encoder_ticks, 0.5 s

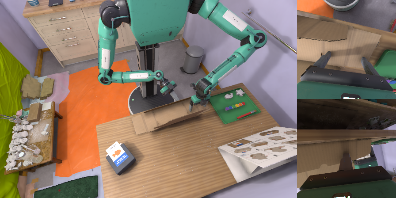R joints 7 22 -70 113 -43 -55 66, 415 61 54, 84 36 -41, -39 92 -1, 0. L joints 67 39 -105 105 55 -67 79, 500 183 16, 13 0 -99, -2 100 0, 100. Torso joints 783. Base. Camera 874 -264 896, -52 14 -84, 30 95 -3
2125,2295,1251,3331,1557,1422,2802,0,2811,2490,848,3248,2671,1288,2948,100,783,0,0,2048

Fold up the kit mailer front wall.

2142,2286,1262,3277,1556,1458,2828,0,2803,2485,843,3234,2664,1300,2940,100,782,0,0,2048
